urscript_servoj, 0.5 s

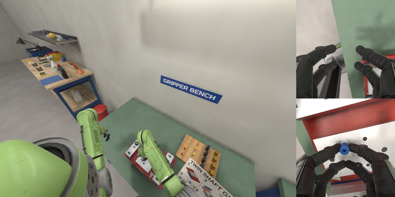R joints -49 -7 60 41 142 116 -140, 371 141 130, -1 1 -100, 87 -50 -1, 9, tips 19 -14 146, 18 11 146, -18 5 145, -18 -5 145. L joints 45 -35 82 67 118 150 -137, 327 443 241, 0 0 -100, 87 -50 0, 35, tips 18 26 146, 18 -25 146, -18 -26 147, -18 26 147. Torso joints 845. Base. Camera 113 30 902, 72 25 -64, 33 -94 0
servoj([-0.8538, -0.1205, 1.0524, 0.7204, 2.4800, 2.0203, -2.4359]) # right
rq_move(236) # right
set_thumb([0.019, -0.014, 0.146]) # right
set_index([0.018, 0.011, 0.146]) # right
set_middle([-0.018, 0.005, 0.145]) # right
set_ring([-0.018, -0.005, 0.145]) # right
servoj([0.7816, -0.6053, 1.4235, 1.1655, 2.0594, 2.6195, -2.3852]) # left
rq_move(184) # left
set_thumb([0.018, 0.026, 0.146]) # left
set_index([0.018, -0.025, 0.146]) # left
set_middle([-0.018, -0.026, 0.147]) # left
set_ring([-0.018, 0.026, 0.147]) # left
set_torso([0.845])
set_base([0.000, 0.000, 0.0000])

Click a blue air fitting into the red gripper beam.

servoj([-0.8526, -0.1105, 1.0206, 0.7187, 2.4994, 1.9841, -2.4181]) # right
rq_move(255) # right
set_thumb([0.019, -0.001, 0.140]) # right
set_index([0.018, -0.006, 0.137]) # right
set_middle([-0.018, -0.012, 0.136]) # right
set_ring([-0.018, 0.012, 0.136]) # right
set_middle([-0.018, -0.026, 0.146]) # left
set_ring([-0.018, 0.027, 0.147]) # left
set_base([0.000, 0.000, -0.0003])
